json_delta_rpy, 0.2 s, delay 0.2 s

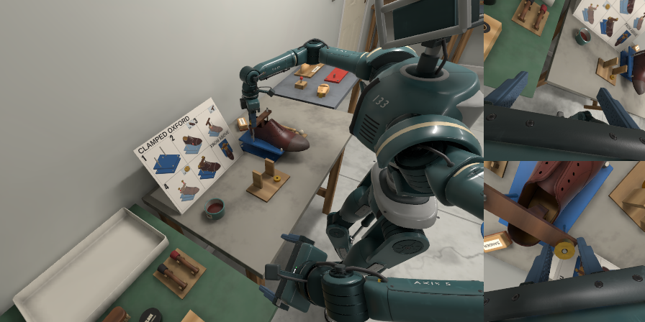R 522 -239 1013, 0 0 -100, -42 91 0, 40. L 332 412 1077, 56 -48 -68, -29 -88 38, 110. Base. Camera 296 684 1634, 23 -71 -66, -97 -23 -9

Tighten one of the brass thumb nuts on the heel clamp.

{"right": {"position": {"x": -0.2, "y": 0.1, "z": -0.4}, "rotation": {"roll": 0.0, "pitch": 0.0, "yaw": 0.2}, "grip": 0.00}}
